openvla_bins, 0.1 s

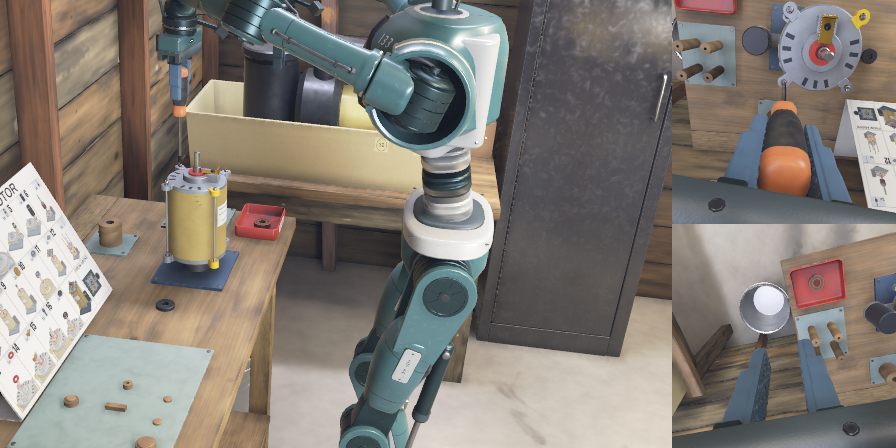R -130 -368 1978, -7 89 44, -11 43 -89, 25. L -315 -268 1758, -8 90 43, -25 40 -88, 29. Base. Camera 921, 7 -90 -43

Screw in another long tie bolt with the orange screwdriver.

128 128 128 128 128 128 57 128 129 128 131 88 109 2 128 128 128
